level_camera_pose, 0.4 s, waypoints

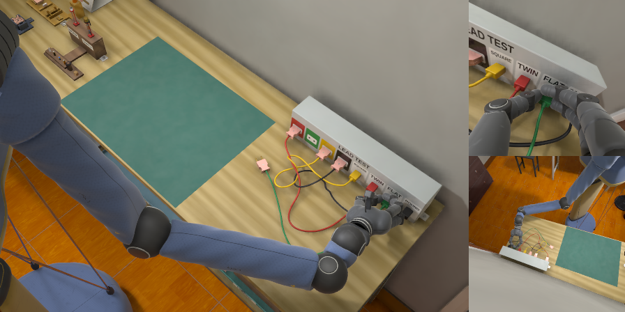R 411 1199 665, 56 48 67, 82 -30 -48, 5, tips 0 -20 177, 15 -2 169, -15 16 176. Base. Camera 1261, 0 83 56, 100 0 0
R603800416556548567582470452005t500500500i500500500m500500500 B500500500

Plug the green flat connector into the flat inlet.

R604800418556548567583470452000t500513495m500481492
